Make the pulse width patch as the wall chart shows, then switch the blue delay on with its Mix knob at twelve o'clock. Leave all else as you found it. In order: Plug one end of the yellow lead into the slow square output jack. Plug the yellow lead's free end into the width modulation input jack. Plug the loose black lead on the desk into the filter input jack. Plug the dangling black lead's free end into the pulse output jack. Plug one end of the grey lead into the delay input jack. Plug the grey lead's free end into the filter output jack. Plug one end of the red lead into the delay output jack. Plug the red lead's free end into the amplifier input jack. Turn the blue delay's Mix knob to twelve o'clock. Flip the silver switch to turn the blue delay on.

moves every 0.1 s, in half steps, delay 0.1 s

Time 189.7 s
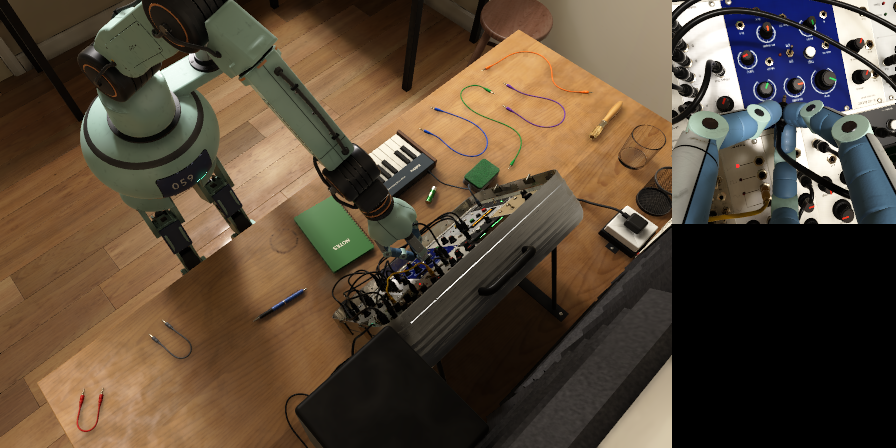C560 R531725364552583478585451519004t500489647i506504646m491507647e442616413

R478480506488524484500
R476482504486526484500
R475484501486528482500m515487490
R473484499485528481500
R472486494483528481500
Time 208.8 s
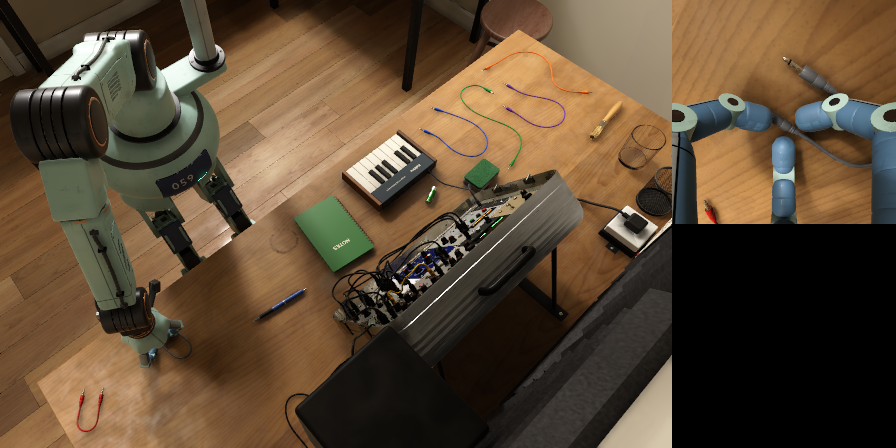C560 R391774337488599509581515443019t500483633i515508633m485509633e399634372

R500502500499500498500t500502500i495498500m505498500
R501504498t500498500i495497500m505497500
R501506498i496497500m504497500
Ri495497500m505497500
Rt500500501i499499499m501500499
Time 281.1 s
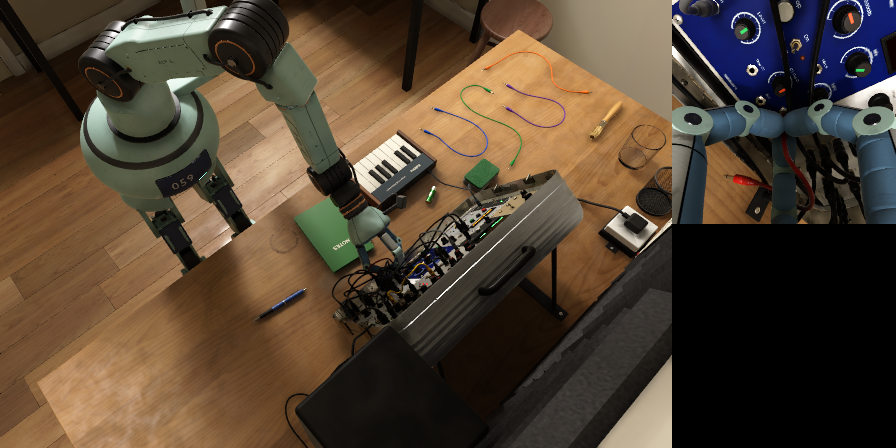C560 R525750366556550434451456425002t500492632i507504633m491505632e461637417

Rt500514489i481489481m519489483
R503502497
R505504495
R508506492
R509506490
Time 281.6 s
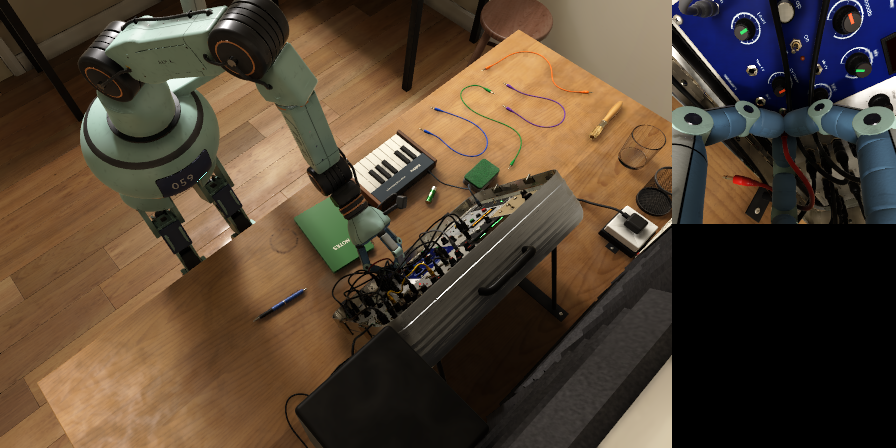C560 R525750366556550434451456425002t500492632i508504633m491506632e461637417

R509508490
R509508490
R509508490
R509506490
R509508490
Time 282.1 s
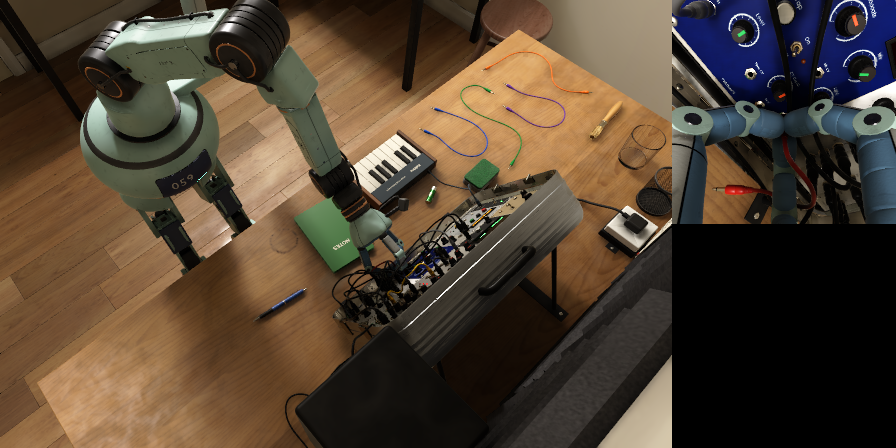C560 R526751365556550434451456425002t500492632i508504633m491506632e462638416

R510508488
R511510489
R512510487
hold
hold
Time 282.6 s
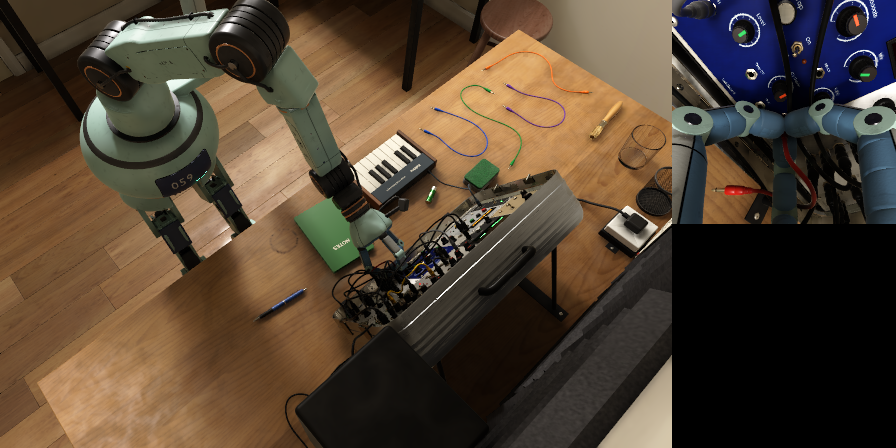C560 R526751365556550434451456425002t500492632i508504632m491506632e462639416

R513510485
hold
hold
R509506490i480489483
R505504495t500510493i484491487m515491488
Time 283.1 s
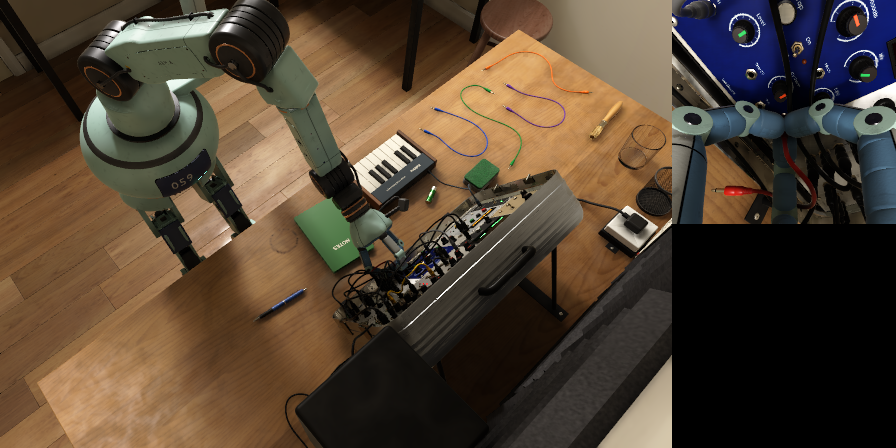C560 R526751365556550434451456425002t500492632i508504632m491506632e462639416

R500500500t500498498i497499495m503498496
R497498503t500487501i510506499m491504500
Rt500484502i513508500m488507501
R499498504t500485502i515509502m486508502
Rt500494501i512508502m491505502
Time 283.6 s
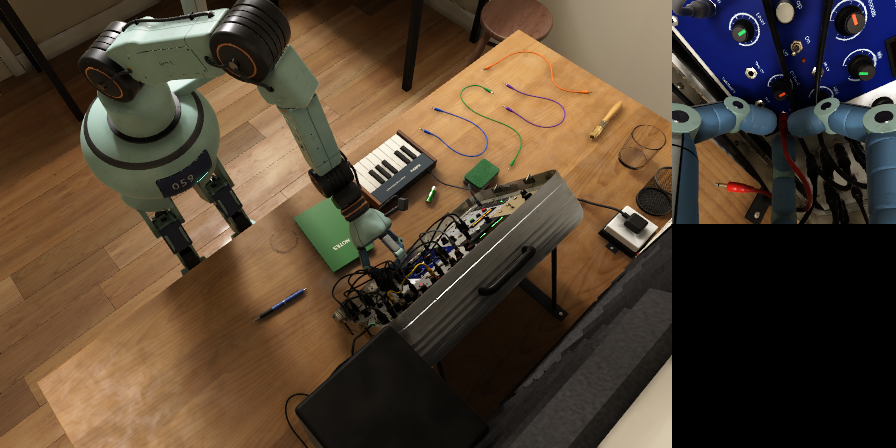C560 R526751366556550434451456425022t500479633i516509631m484509632e461638416

R500498500t500499499i509506501
R498496501m498502500
R492494506i504503501m499501500
R489492511i499500501
R487490515i496498500
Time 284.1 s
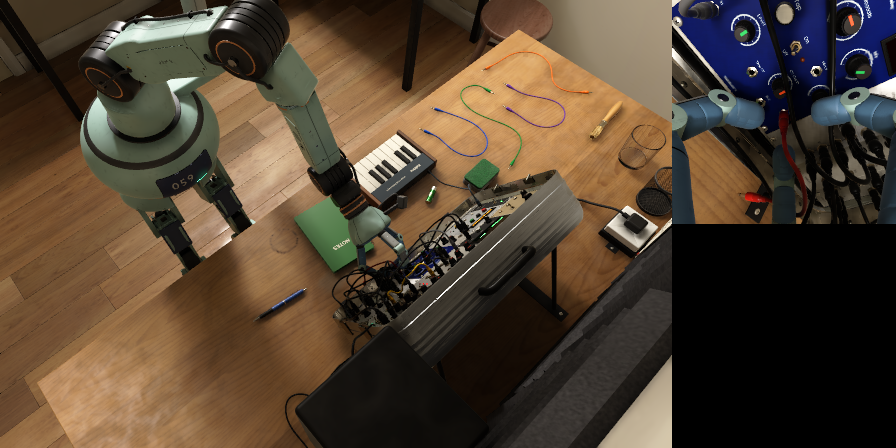C560 R525749367556550434451456425038t500476632i526515633m477513633e461636417

R481484522i495497500
R475478528i495497500m501499500
R470474533m502499500
R470474533i497499500
R472474532
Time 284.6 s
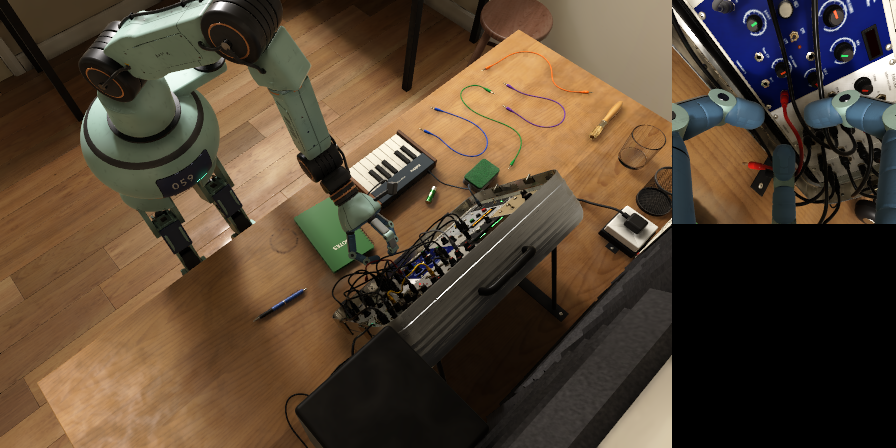C560 R519744374556550434451456425032t500476632i520512633m478513633e458629422

R475478530i500500499
R478480527i501500500
R481484522
R488492513
hold
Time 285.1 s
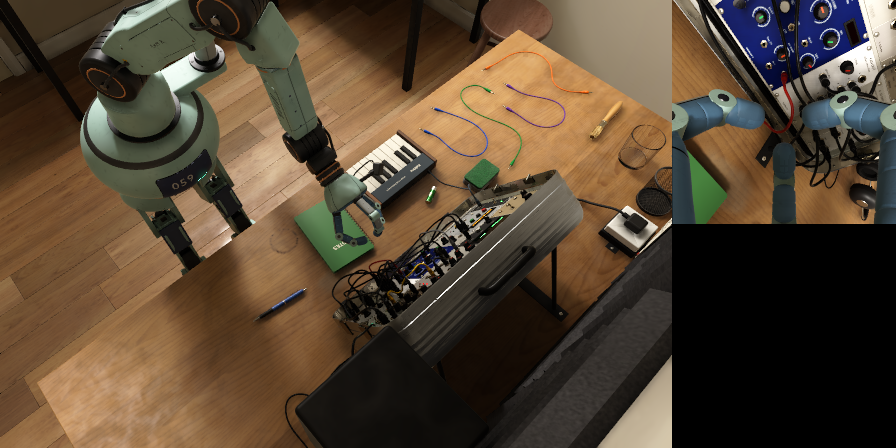C560 R512739381556550434451456425031t500476632i520511633m479512633e455623425

hold
hold
hold
hold
Rt500499501i501501501m499500501
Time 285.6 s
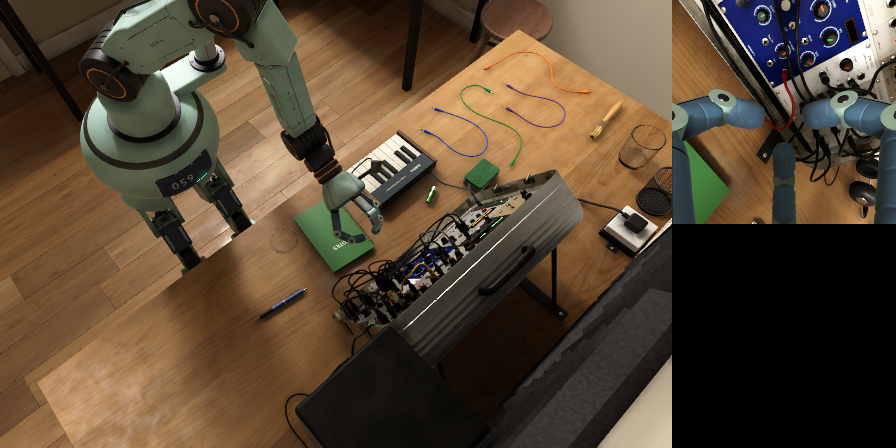C560 R512739382556550434451456425031t500476632i520511633m479512633e455623425

Rt500490508i509505508m492505508
Rt500473515i526515515m475514515
Rt500453514i541524514m460523514
Rt500454507i538522507m462522507
Rt500467499i529517499m471517499
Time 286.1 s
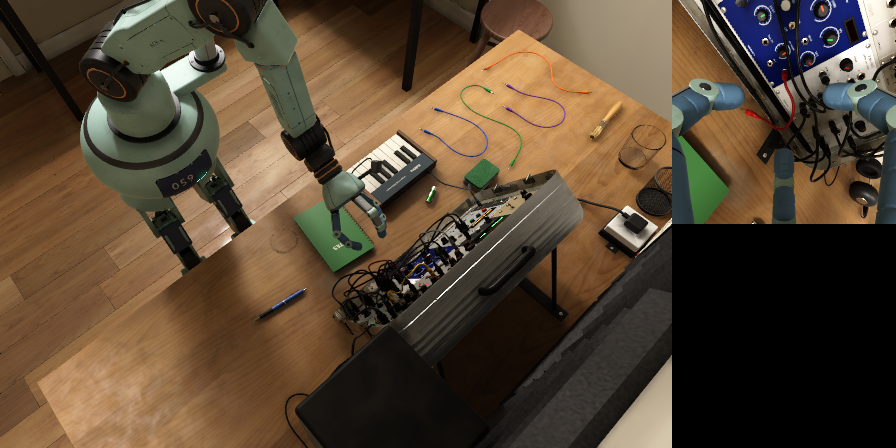C560 R512739381556550434451456425100t500441649i550529649m450529649e455623425

hold
hold
hold
hold
hold
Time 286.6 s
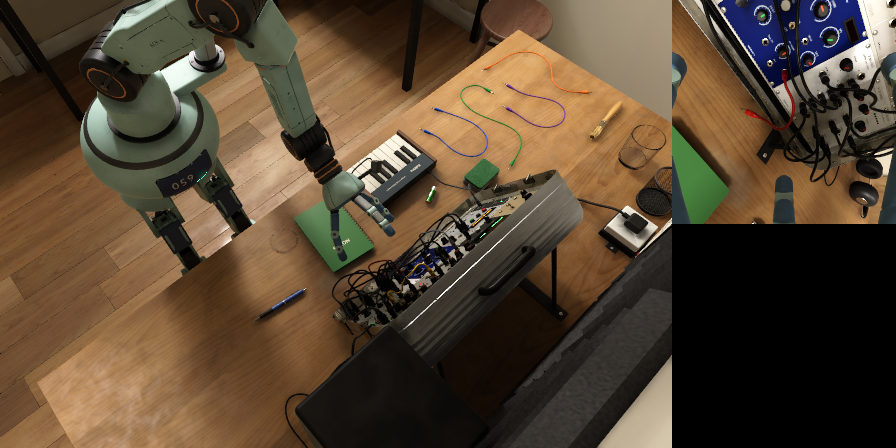C560 R512739381556550434451456425142t500418646i571541647m429541647e455623425

R498498501510514493500t500513501i489494500m510494500
R497498503521528485500t500514501
R495498505526536480500t500512500i490494500m510494500
R492498506531544478500t500507499i491495499m509495499
R492496506536550475500t500505500i490494500m510494500
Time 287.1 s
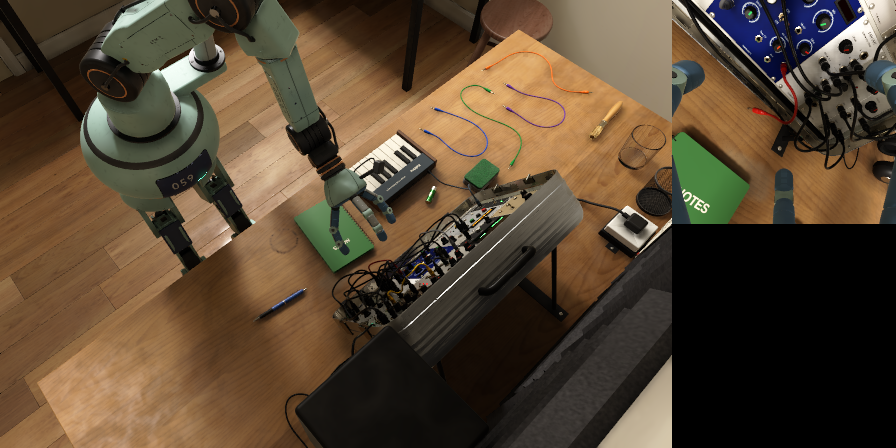C560 R511738382548554431431475432122t500432647i560535647m440535647e455621429

R493496504540556470500t500505500i490494500m510494500
R490496506543562464500t500505500i490494500m510494500
R490496506544566460500t500507500i490494500m510494500
R490496506547574457500t500508500i490494500m510494500
R489498503550578456500t500508500i490494500m510494500
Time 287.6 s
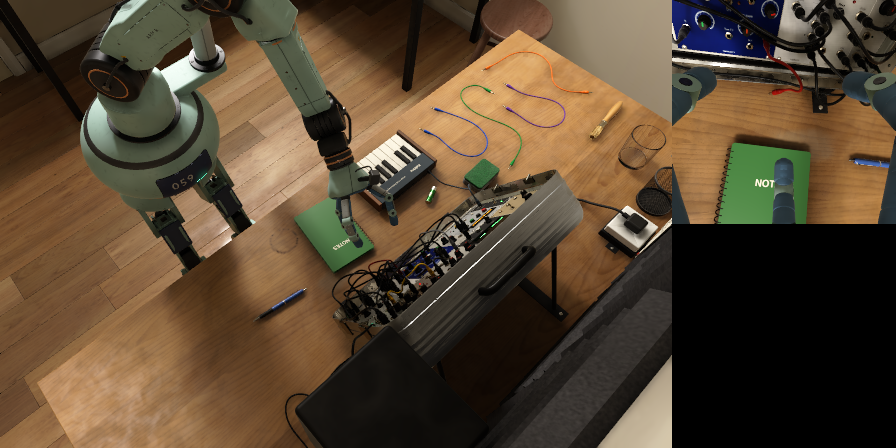C560 R508738384529569434404523482093t500441647i545526647m455526647e451616431

R489498503552582454500t500508500i490494500m510494500
R489500503553584452500t500508500i490494500m511494500
R489500501551586452500t500509500i489494500m511494500
R487500501550586454500t500511500i489494500m511494500
R490500499550586456500t500512500i489494500m511494500
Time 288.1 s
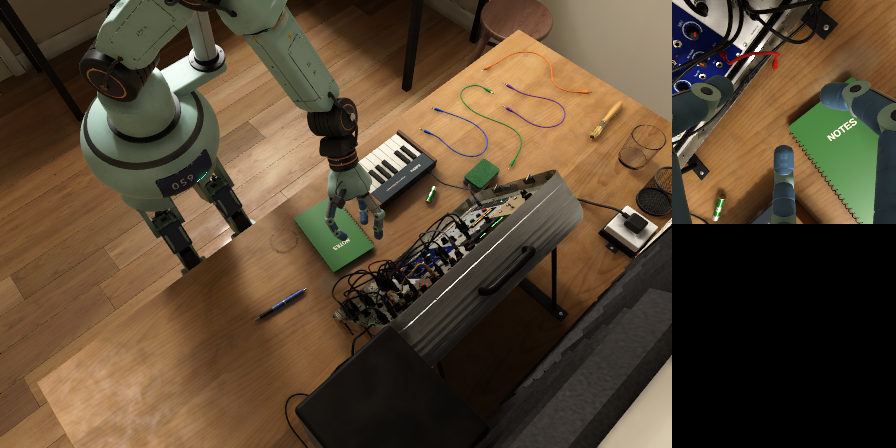C560 R505738385520587454444548567062t500453647i530517647m470517647e444611427

R490504497549584458500t500512500i490494500m511494500
R491506495547582457500t500512500i495497500m505497500
R491506495542576460500t500513500i496497500m505497500
R491508493539568465500t500513500
R493510494536560468500t500505498i491495497m509495497
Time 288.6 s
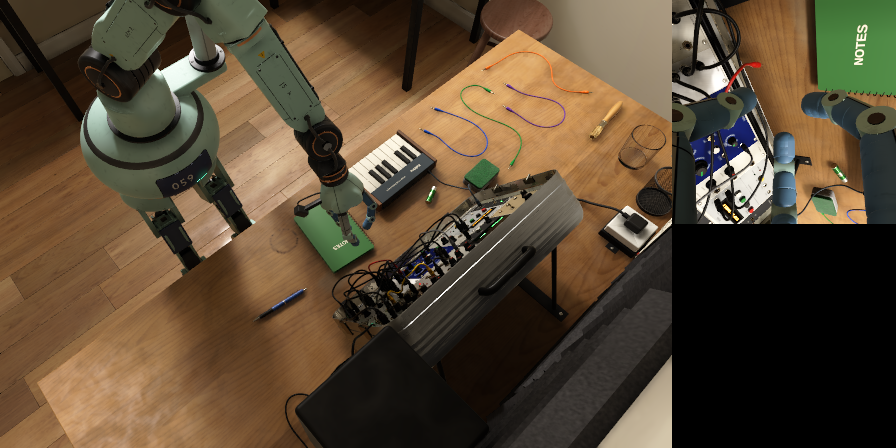C560 R503739385530592475526517595033t500472647i520511647m481511647e439610420

R494512492531554469500t500504500i499500500m501500500
R496512493529550471500t500502500
R498512493531556471500i503502501
R498514493533566470500m498501500
R499514489533572470500m499500500
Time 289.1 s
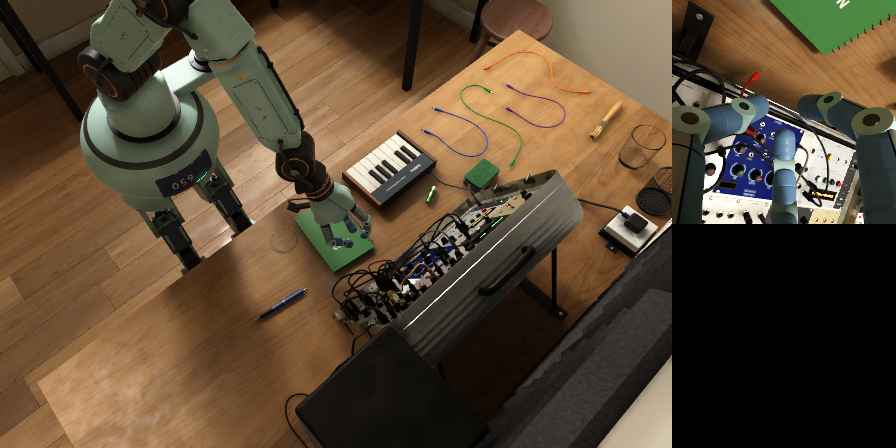C560 R502742383545587482571477567025t500479647i518511647m483511647e438611415

R501512490533574470500
R503512490531572471500
R501512490528570473500
R503512490526568474500
R502512492523564475500
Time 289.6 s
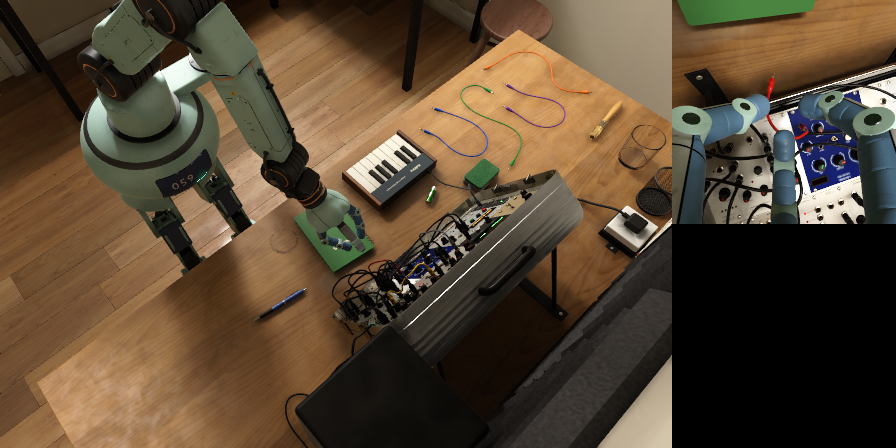C560 R503745379553580472583444499026t500479647i518511647m482510647e441615414

R502510494519560476500
R502510494517554478500
R502508494514546481500
R504506495511538484500
R502504499505522489500
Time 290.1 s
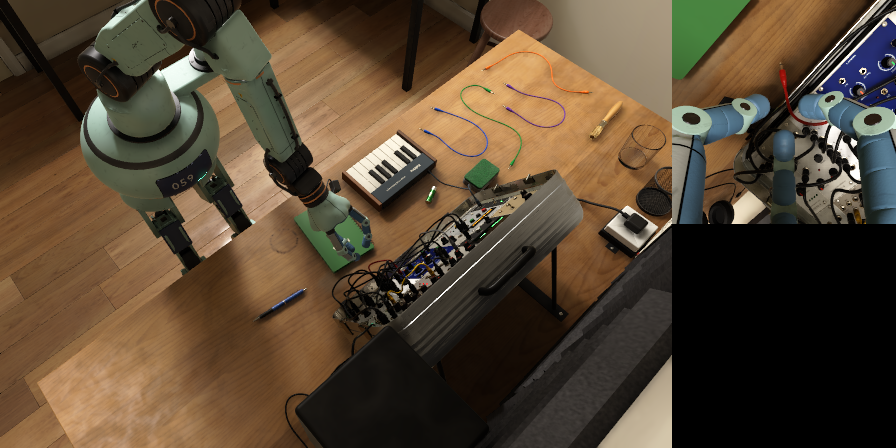C560 R503748377551575458557433452026t500479647i518511647m482510647e446619415

R500502500
R500500500500500500500
hold
hold
R510506486495496503500t500505500i496497500m504498500
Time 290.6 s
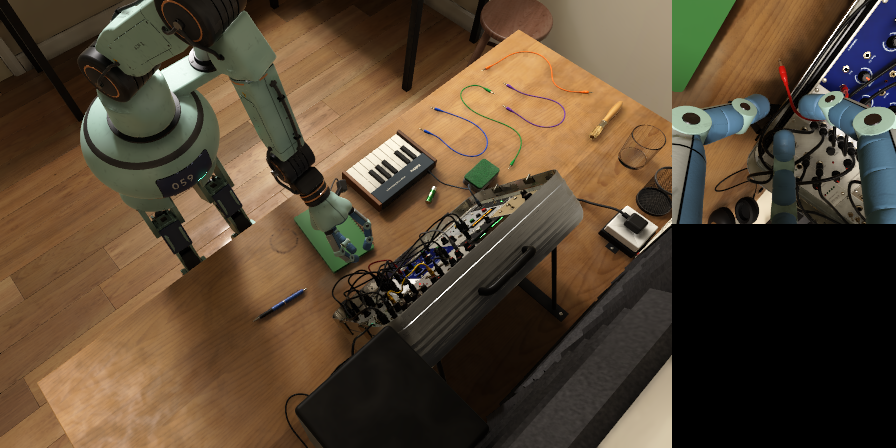C560 R503748377551574456552433447026t500479647i518511647m482510647e447619416

R518512474492494508500t500505498i493496497m507496497
R521516470492492508500t500504500i496498500m504498500
R522516475492492506500t500507497i491495495m510494495
R518516480t500500501i501500501m499500501
R514518485t500506497i492495496m508496496
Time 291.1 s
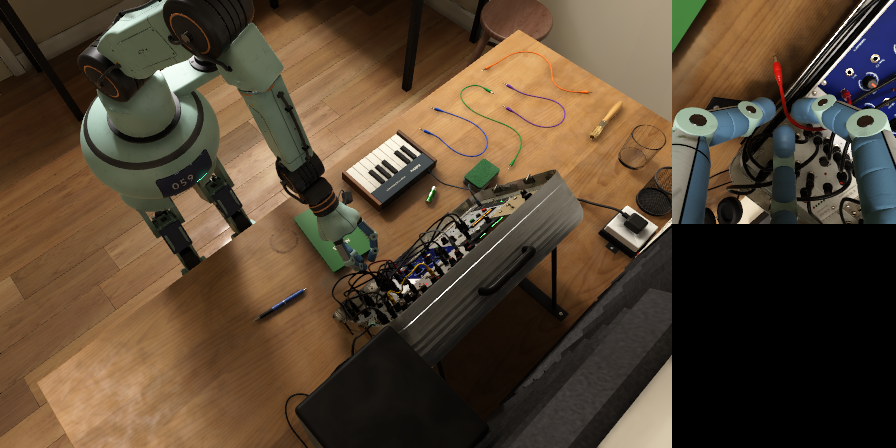C560 R508752371550574454558432455009t500486645i511506644m490505644e450624413

R514518487t500497501i504502502m496503502
R511516489t500498501i503502502m495504503
R506510493m493505504
Rm494505504
Rm495504503
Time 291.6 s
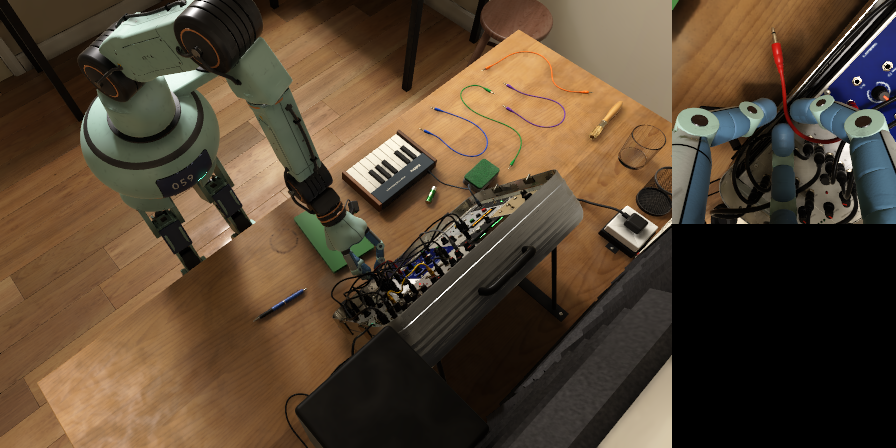C560 R511755368550573454558432455014t500484646i513508646m487507646e452628411

R501500498499500502500m496504502
hold
hold
hold
hold
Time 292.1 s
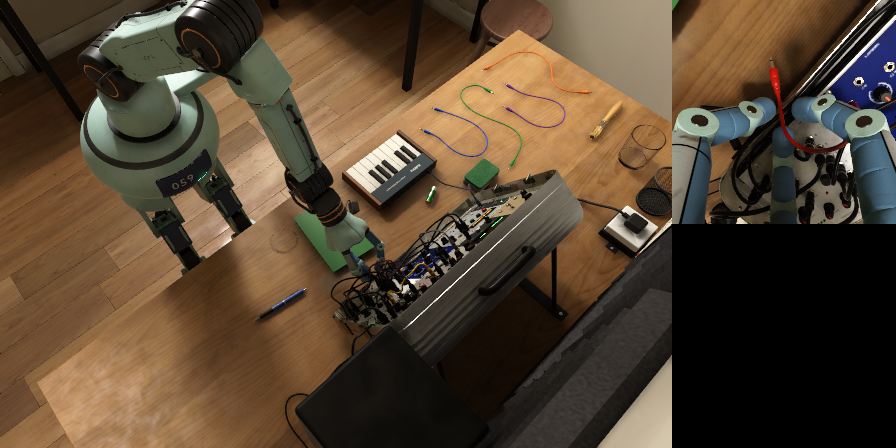C560 R511755368549574453558433455017t500484646i514508646m484508647e452628411

Rm499503500
Rm500503500
hold
hold
Rt500503500i497499500m503500500
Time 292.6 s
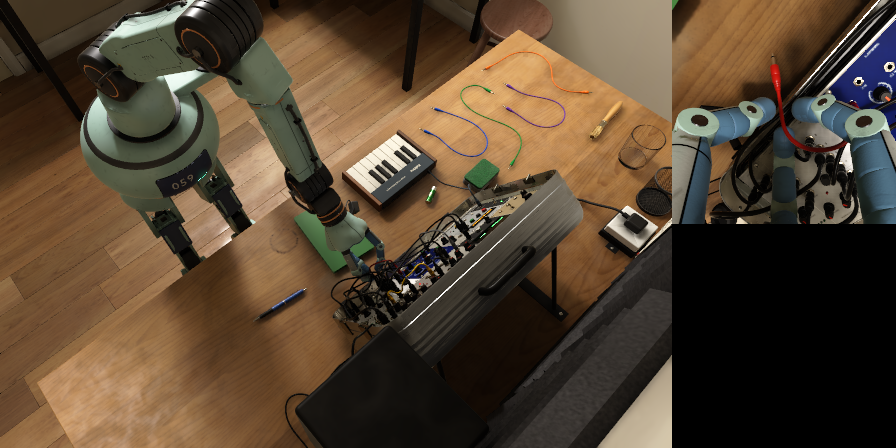C560 R511755368549574453558433455017t500484646i514508646m485509647e452628411

Rt500504500i496498500m504497500
Rt500504500m504497500
Rt500504500i496497500m504497500
Rt500504500i496497500m505497500
Rt500504500i496497500m505497500
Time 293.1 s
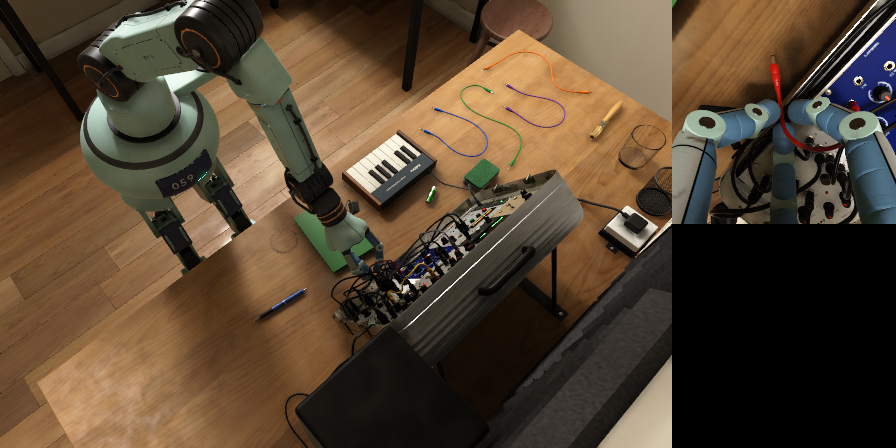C560 R511755368549574453558432455006t500489646i509505647m490506647e452628411

Rt500504500i496498500m505497500
Rt500505500i495498500m506497499
Rt500505500i495497500m506497499
Rt500507499i494497499m503499498
Rt500505498i495497497m506497497
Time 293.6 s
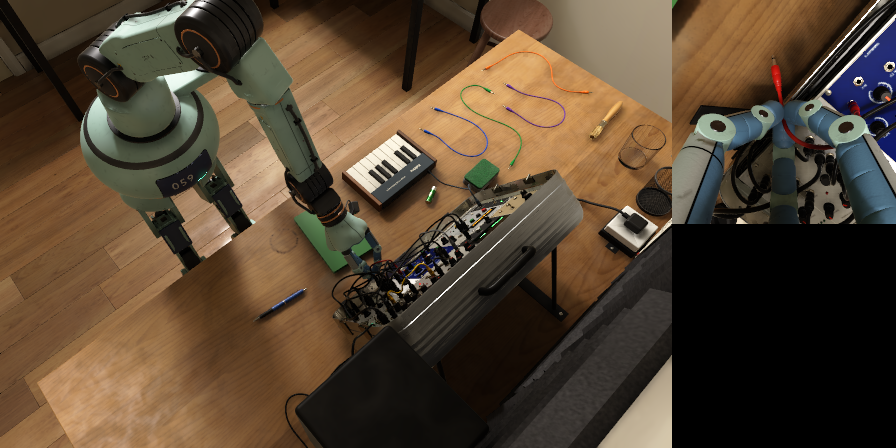C560 R511755368549574453559433455001t500491648i507504649m492504649e452628411

Rt500510495i489494493m513493493
Rt500514492i484490489m518490489
Rt500515492i481489488m520489488
hold
hold
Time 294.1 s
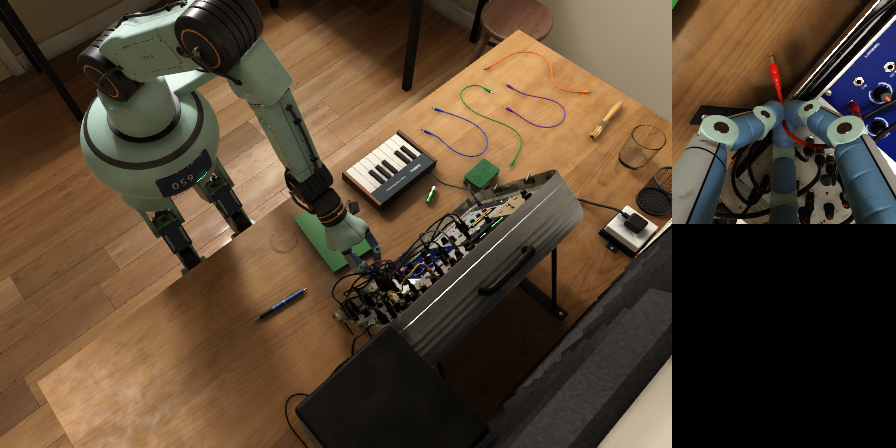C560 R511755368549574454559433455000t500492648i507503648m493504648e452628411

hold
hold
hold
hold
hold
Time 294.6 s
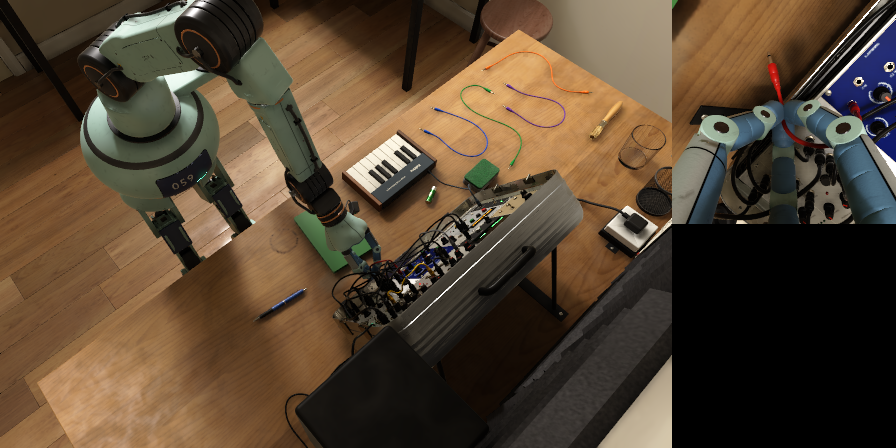C560 R511755368549574454559433455000t500492648i507503648m493504649e452628411

R496494505
R491486510
R486482513
R486480513499500498500
R487484515495500496500
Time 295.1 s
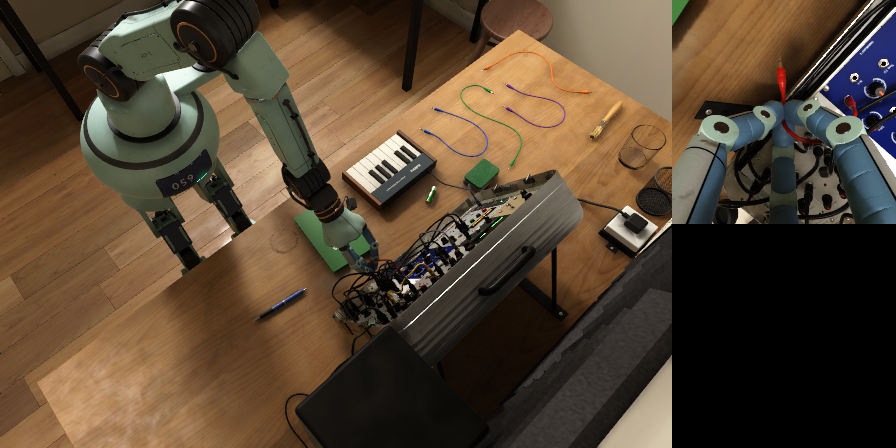C560 R509752370549573453558432455000t500492648i507503648m493504649e450624413

R491488518487500494500
R490490522479502492500
R487490523476502489500
R489490526474502489500
R489490524476502489500
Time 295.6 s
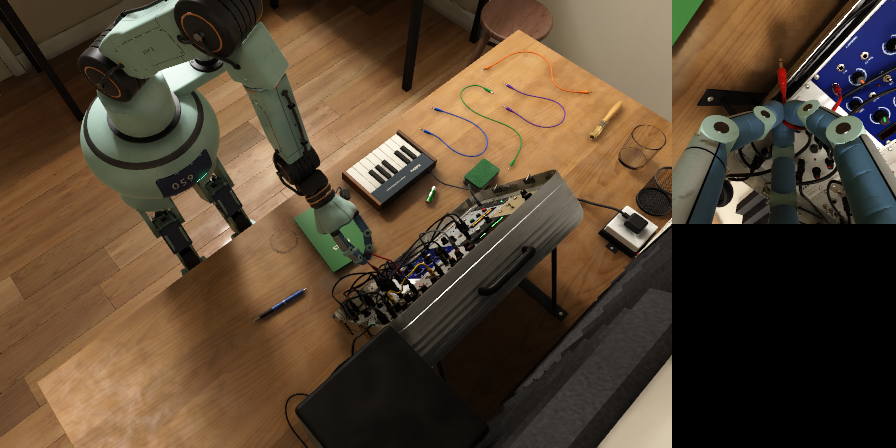C560 R506749375554561442553422466000t500492648i507503648m493504649e454626418

R491492518482502491500
R492494512487500494500
R492498506493500496500
hold
Rt500515492
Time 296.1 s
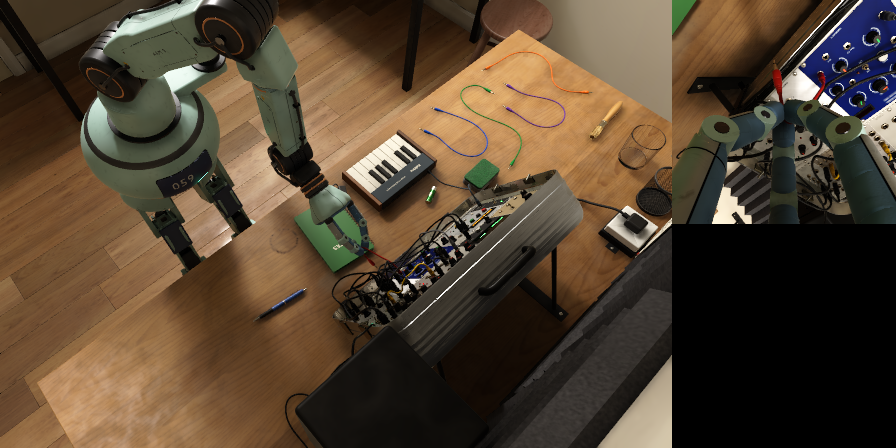C560 R504747378557550435547415476000t500493648i507503649m493504649e458629420

hold
hold
hold
hold
R500500500500500500500
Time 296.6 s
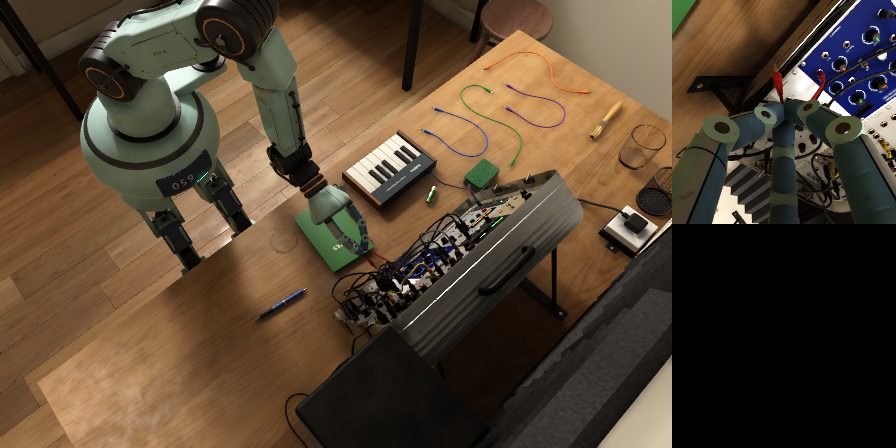C560 R504747378557550434547415477000t500493648i507503649m493504649e458629420

hold
R498500501
hold
R500500500500500500500
hold
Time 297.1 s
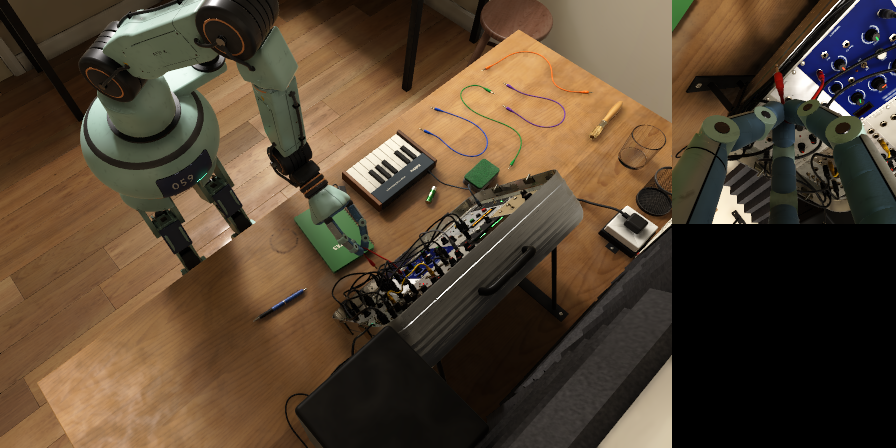C560 R505747378557549434547415477000t500493648i507503649m493504649e458629420

hold
hold
R500500500
hold
hold
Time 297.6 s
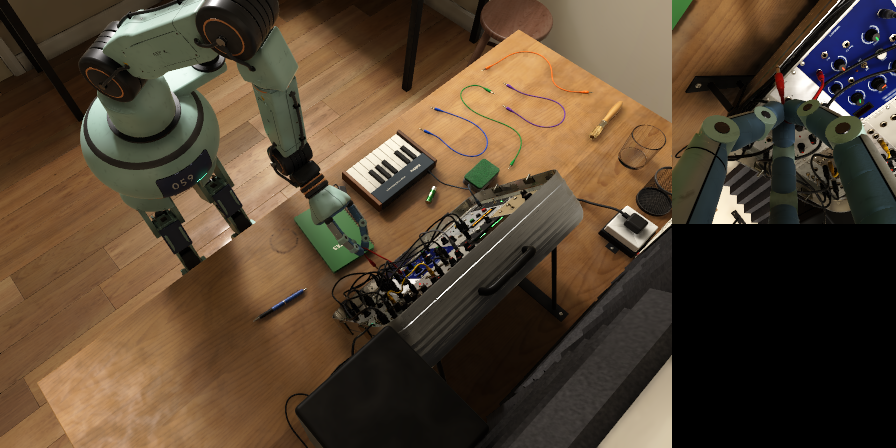C560 R505747378557549434547415477000t500493648i507503649m493504649e458629420

hold
hold
Rt500513493i483491489m517490489
Rt500504495i493497493m507496493
Rt500492498i505504497m495503497
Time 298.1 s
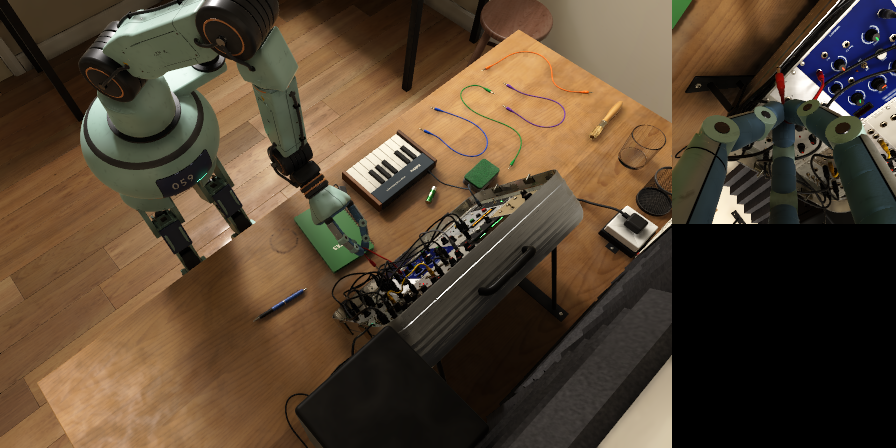C560 R505747378557550434547415477000t500493648i507503649m493504649e458629420

Rt500488498i510507498m490506498
Rt500487500i511508499m489506500
Rt500492500
Rt500498501i503502501m497502501
hold
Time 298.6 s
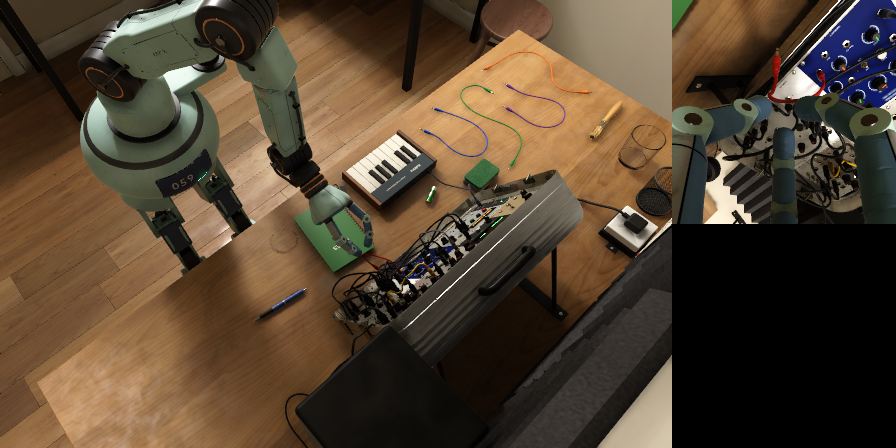C560 R505747378557550434547415477024t500480646i518510646m483510646e458629420

hold
hold
hold
hold
hold
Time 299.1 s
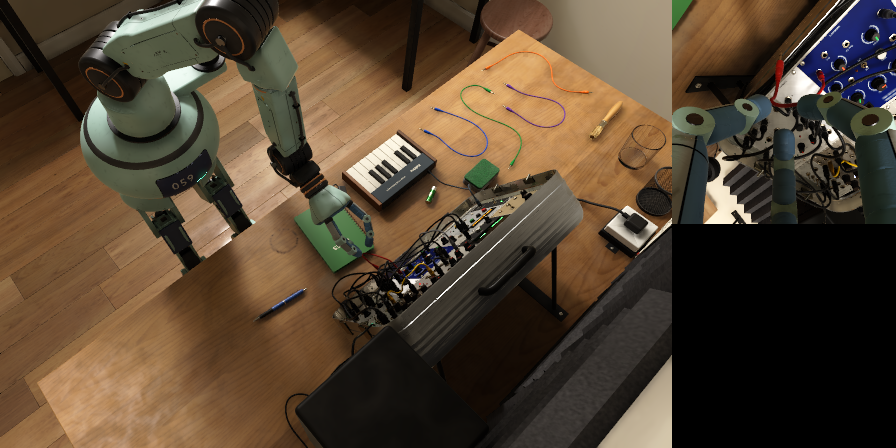C560 R505747378557549434547415477024t500480647i517510647m483510647e458629420

hold
hold
R498500501
hold
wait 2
R501504498495482511500
